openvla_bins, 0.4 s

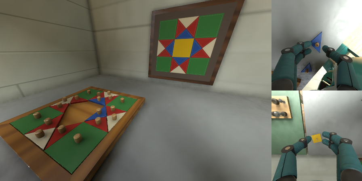R 549 -62 -92, 0 92 40, -92 -16 36, 29, tips 0 -23 146, 12 23 147, -12 22 147. L 163 150 23, 1 91 42, -1 42 -91, 29, tips 0 24 146, 12 -22 147, -12 -22 147. Base. Camera 209, 0 -91 -41

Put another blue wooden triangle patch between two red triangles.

128 128 128 128 128 128 59 128 128 128 128 128 128 128 128 128 127 132 129 127 128 129 55 128 126 128 128 130 128 128 130 128 128 128 128
